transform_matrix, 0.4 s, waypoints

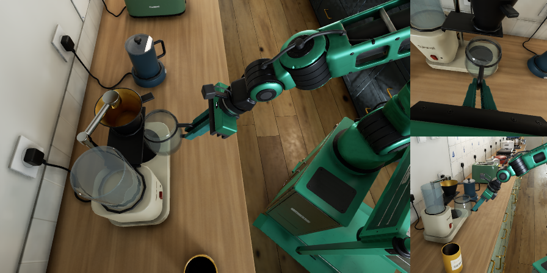R 690 359 108, 44 42 -79, 69 -72 0, 12. Camera 446 554 697, 31 -33 -89, -75 -66 -2
matrix: 0.573 0.690 0.442 0.690 0.546 -0.724 0.423 0.359 0.612 -0.001 -0.791 0.108; gripper: 0.012

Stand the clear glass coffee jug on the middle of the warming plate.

matrix: 0.567 0.690 0.450 0.731 0.540 -0.724 0.429 0.402 0.621 0.000 -0.783 0.108; gripper: 0.000
